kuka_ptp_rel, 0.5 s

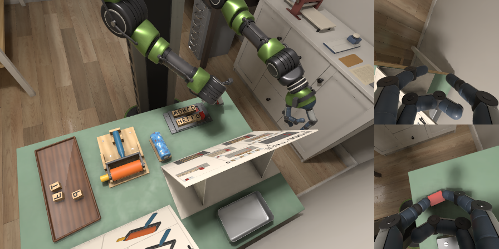R joints -42 7 63 52 -89 30, 290 156 31, -5 48 -88, 98 -13 -13, 0, tips 0 -19 146, 12 18 147, -12 -22 98. L joints 7 -8 95 -26 -20 -148, 570 301 146, 48 9 -87, 82 30 48, 8, tips 0 24 146, 12 -23 147, -12 21 97. Torso joints 817. Base. Camera 726 -272 719, -44 30 -85, 40 91 12

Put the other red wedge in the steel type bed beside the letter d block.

R: PTP_REL {A1 1.86, A2 -4.56, A3 11.84, A4 0.03, A5 -4.88, A6 5.53}
R: GRIP(0.1)
L: GRIP(8.0)
